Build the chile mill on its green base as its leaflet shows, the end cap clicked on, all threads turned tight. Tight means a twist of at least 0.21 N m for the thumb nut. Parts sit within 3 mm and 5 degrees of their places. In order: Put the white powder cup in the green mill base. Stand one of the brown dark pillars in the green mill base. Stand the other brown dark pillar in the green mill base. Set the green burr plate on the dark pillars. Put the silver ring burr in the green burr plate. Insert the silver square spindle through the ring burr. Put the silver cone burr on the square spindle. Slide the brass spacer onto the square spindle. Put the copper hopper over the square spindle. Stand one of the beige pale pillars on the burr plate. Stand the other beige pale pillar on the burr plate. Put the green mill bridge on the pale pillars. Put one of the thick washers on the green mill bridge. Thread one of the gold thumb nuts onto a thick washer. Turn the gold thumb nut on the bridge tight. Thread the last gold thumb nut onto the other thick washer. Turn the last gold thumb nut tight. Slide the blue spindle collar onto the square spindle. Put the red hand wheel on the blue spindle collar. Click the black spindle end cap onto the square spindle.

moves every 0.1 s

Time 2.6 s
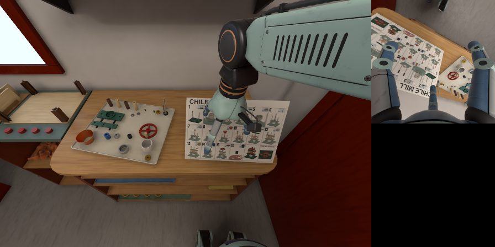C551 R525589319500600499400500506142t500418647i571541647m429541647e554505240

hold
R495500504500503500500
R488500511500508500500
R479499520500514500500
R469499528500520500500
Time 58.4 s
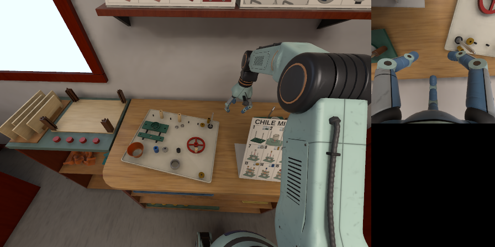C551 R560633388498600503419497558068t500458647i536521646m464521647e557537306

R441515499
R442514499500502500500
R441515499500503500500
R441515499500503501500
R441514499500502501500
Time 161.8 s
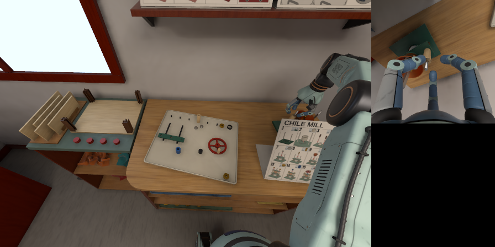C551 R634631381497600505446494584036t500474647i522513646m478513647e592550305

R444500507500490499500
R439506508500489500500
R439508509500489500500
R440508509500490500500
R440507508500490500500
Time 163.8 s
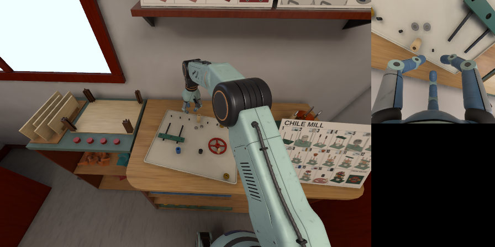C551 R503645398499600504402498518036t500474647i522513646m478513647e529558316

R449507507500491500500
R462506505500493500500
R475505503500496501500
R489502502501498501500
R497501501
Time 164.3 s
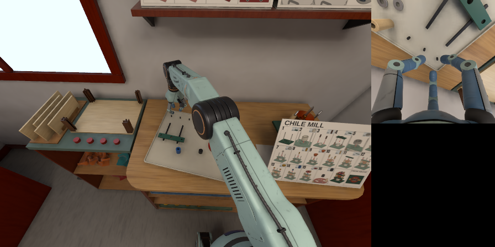C551 R485648400499600504400498508036t500474647i522513646m478513647e519573319

hold
R500500500
B500499500
B500496500
B500491500
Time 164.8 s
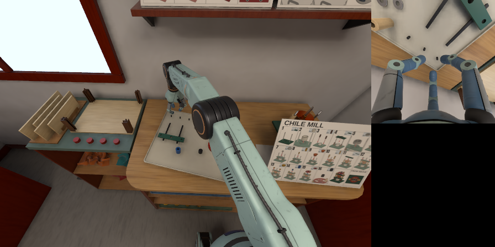C551 R485648401498600505400498507036t500474647i522513646m478513647e520572319

B500484500
B500477500
B499472500
B499469500
B500467500
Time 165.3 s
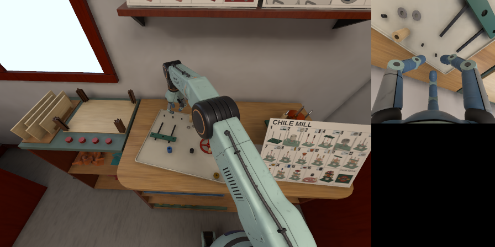C551 R485648401498600505400498507036t500474647i522513646m478513647e519572319

B500466500
B500467500
B499470499
B499474499
B500478500
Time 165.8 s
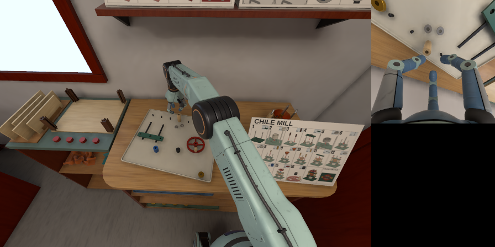C551 R484648401498600505400498507036t500474647i522513646m478513647e519572319

B500484500
B500491500
hold
hold
hold
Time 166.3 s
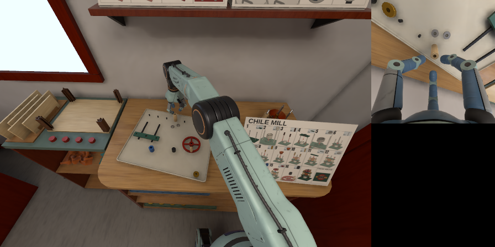C551 R484648401498600505400498507036t500474647i522513646m478513647e519572319

hold
hold
R499510499
R498520498
R499524498
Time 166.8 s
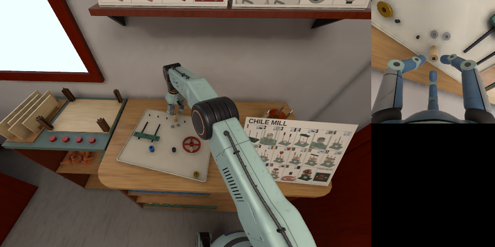C551 R484652400498600504400498507036t500474647i522513646m478513647e519573319

R500521499
R500513499
R500503500
hold
hold
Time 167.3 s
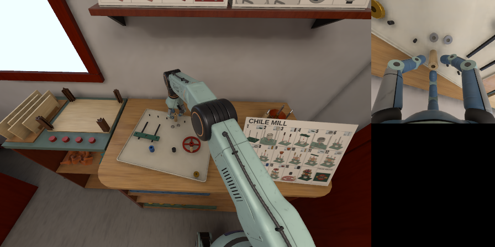C551 R484658400498600505400498507036t500474647i522513646m478513647e519575319

Rt500505500i496498500m504497500
hold
Rt500505500i496498500m505497500
Rt500505500i496498500m505498500
Rt500505500i496498500m505498500
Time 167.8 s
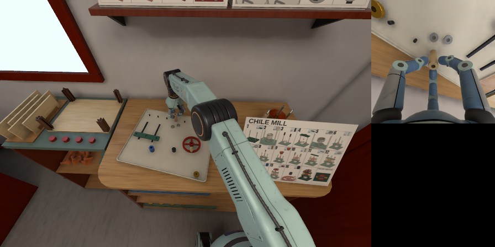C551 R484658400498600505400498507023t500481647i517510647m483510647e519575319

Rt500505500i496498500m505497500
Rt500505500i496497500m505497500
Rt500501499i499499499m501499499
Rt500505497i493496496m507496496
R500501500t500510495i487492493m513492492
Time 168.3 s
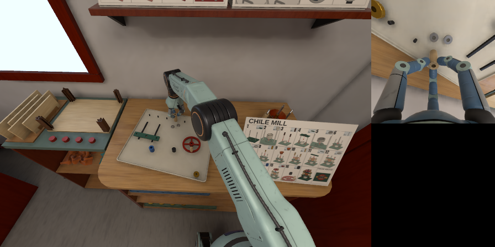C551 R484658400498600505400498507017t500484646i515509646m486508646e519575319

Rt500513494i484491491m517491490
Ri484491491
Rm515492491
hold
R500498500
R501489500
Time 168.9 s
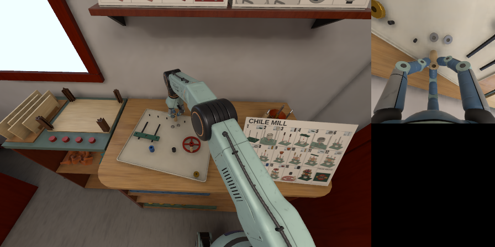C551 R484658400498600505400498507015t500485646i515509646m487507646e519575319

R505480499
R522476495
R540477491
R552479489499499500500
R556482488
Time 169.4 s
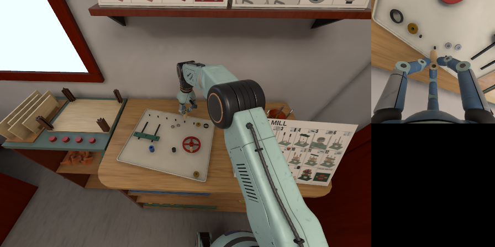C551 R502646396498600504400498506015t500485646i515509646m487507646e528557315

R557483488500499500500
R558482488
R559482487m515493492
R558483487499499499500
R558484488
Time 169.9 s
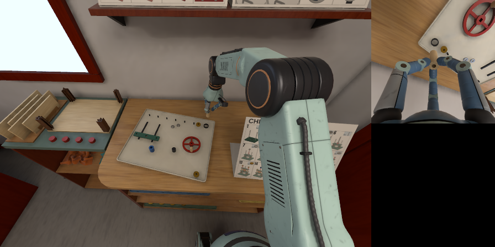C551 R534636389498600505400497505015t500485646i515509646m487508646e544540308

R558484488500499500500
R557483488500499500500
R558483488499499499500
R558483488499499499500
R557483488
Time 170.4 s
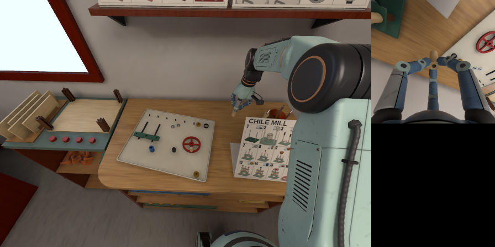C551 R566627383497600505400497503015t500485646i515509646m487508646e558531300

R557484487500499499500
R558484488
R558483488
R557483488499499500500
R558483488
